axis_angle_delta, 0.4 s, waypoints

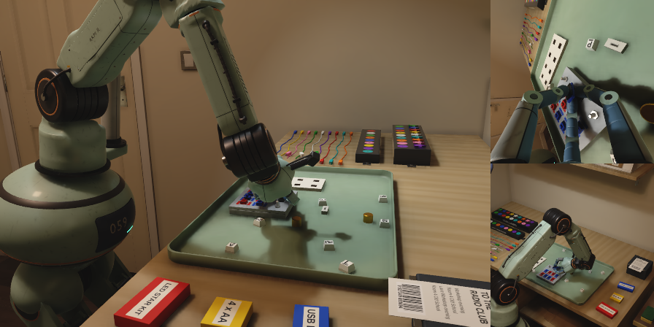R 435 63 46, 0 82 -57, -6 -57 -82, 11, tips 0 -15 147, 11 7 146, -11 6 145. Base. Camera 644 -768 352, -32 91 -27, 95 32 -4

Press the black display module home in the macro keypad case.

position: 0.0 0.0 -0.1; rotation: -0.84 0.54 0.02 0.3; gripper: 1.1; thumb: 0.0 0.0 0.0; index: 0.0 0.0 -0.1; middle: 0.0 0.1 0.0
base: 0.0 0.0 0.0
